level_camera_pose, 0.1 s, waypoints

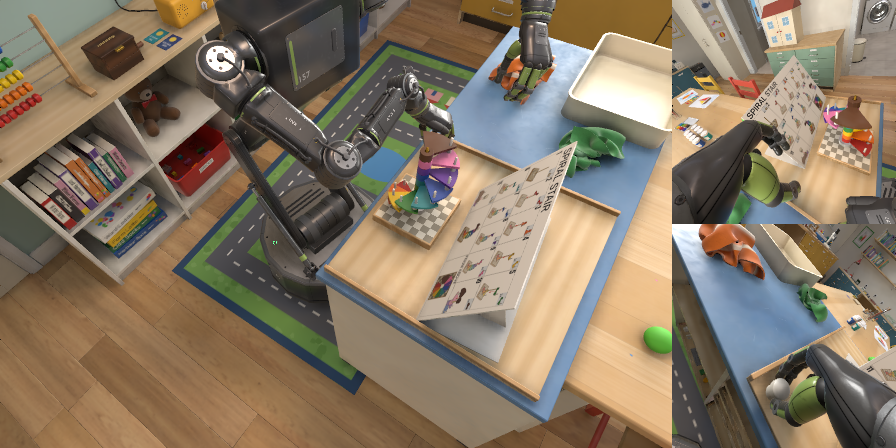R 229 913 871, 0 100 0, 100 0 -7, 24, tips 15 25 124, 24 65 126, 6 64 125, -10 41 62, -21 40 55. L 346 661 783, -33 94 -8, -22 0 98, 46, tips 15 -16 124, 24 -77 125, 7 -77 125, -10 -40 66, -21 -39 60. Base. Camera 1713, -5 84 54, 100 6 0
R557728468500600500600500493024t500500500i500500500m500500500r500500500l500500500 L587665446467594492478500598046t500500500i500500500m500500500r500500500l500500500 B500500500

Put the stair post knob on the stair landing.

R557709466500600501600500503009t502514496i499492498m500496498r500501496l500500498 L587665446467594493478500598046r500501499l500501499
